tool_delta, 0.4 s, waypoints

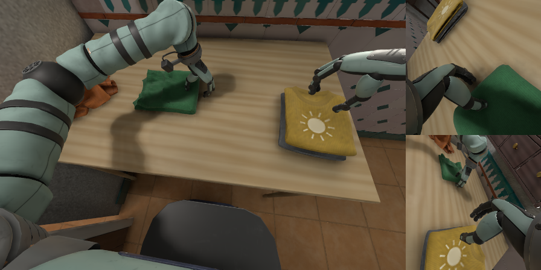R 235 243 190, -1 100 0, -54 0 84, 41, tips 13 12 104, 17 66 105, 3 66 105. L -37 388 345, -34 94 4, -93 -34 12, 50, tips 13 -8 105, 18 -70 105, 4 -71 105. Base. Head 8 48. Camera 1204, -4 91 42, 100 4 0

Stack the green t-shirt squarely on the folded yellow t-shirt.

R500500500500500500501t500500500i500500500m500500500 L500505506500500500485t500493500i500509500m500509500 B500500500
